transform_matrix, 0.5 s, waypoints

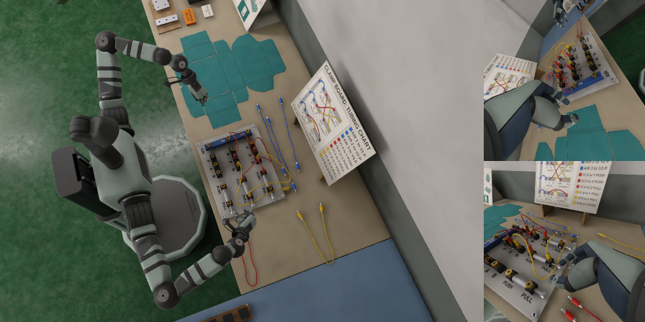R 433 -294 950, -17 69 -70, 98 8 -16, 13, tips 13 21 104, 13 57 106, 6 36 62, -8 34 56. L 421 227 988, -1 0 -100, -45 89 0, 13, tips 12 -22 104, 13 -57 106, 6 -37 62, -8 -34 55. Base. Camera 389 -602 2408, 8 33 -94, 94 -33 -4
right matrix: 0.055 0.984 -0.170 0.433 0.719 0.079 0.690 -0.294 0.693 -0.160 -0.703 0.950; gripper: 0.013; thumb: 0.013 0.021 0.104; index: 0.013 0.057 0.106; middle: 0.006 0.036 0.062; ring: -0.008 0.034 0.056
left matrix: -0.891 -0.454 -0.008 0.421 -0.454 0.891 -0.001 0.227 0.008 0.003 -1.000 0.988; gripper: 0.013; thumb: 0.012 -0.022 0.104; index: 0.013 -0.057 0.106; middle: 0.006 -0.037 0.062; ring: -0.008 -0.034 0.055
base: 0.000 0.000 0.000

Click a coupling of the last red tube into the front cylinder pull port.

right matrix: 0.079 0.993 0.087 0.394 0.700 -0.117 0.705 -0.374 0.710 0.005 -0.704 0.869; thumb: 0.013 0.022 0.104; middle: 0.006 0.036 0.063; ring: -0.008 0.034 0.055
left matrix: -0.891 -0.454 -0.008 0.421 -0.454 0.891 0.000 0.227 0.008 0.004 -1.000 0.988; index: 0.013 -0.058 0.105; middle: 0.005 -0.037 0.062
